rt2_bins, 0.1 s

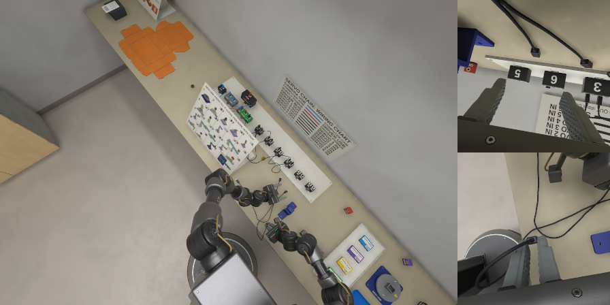R 372 106 918, 0 47 -88, 100 -1 0, 12. L 583 197 852, 83 -30 -47, 34 94 0, 71. Base. Camera 105 263 2284, 25 22 -94, 78 -62 6

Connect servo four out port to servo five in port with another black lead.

0 128 128 128 128 128 128 255 132 125 123 128 128 137 175 128 128 128
